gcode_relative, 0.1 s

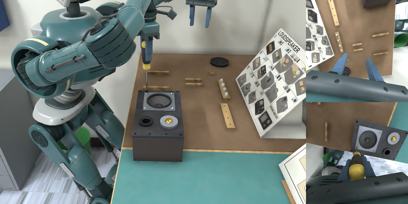R 276 28 275, -1 1 -100, 71 -70 -1, 29. L 385 313 310, 1 -1 -100, -100 6 -1, 52. Base. Camera 610 -732 656, -31 76 -57, 93 38 0

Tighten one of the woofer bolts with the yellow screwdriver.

T1 G91 G1 X0.0 Y-0.5 Z0.0 A0.0 B0.2 C-10.0 S0.0
